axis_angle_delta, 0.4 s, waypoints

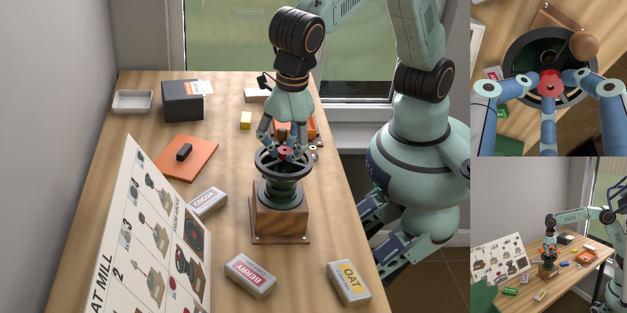R 430 274 196, 0 1 -100, -99 17 0, 25, tips 0 -20 146, 21 12 147, -15 8 145. Base. Camera 725 1061 792, -19 -78 -59, -98 22 3

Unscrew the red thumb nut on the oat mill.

position: -0.1 -0.4 0.0; rotation: -0.13 0.46 -0.88 0.4; gripper: 3.1; thumb: 0.0 -0.5 0.0; index: 0.4 0.3 0.0; middle: -0.4 0.2 0.0
base: 0.0 0.0 0.0
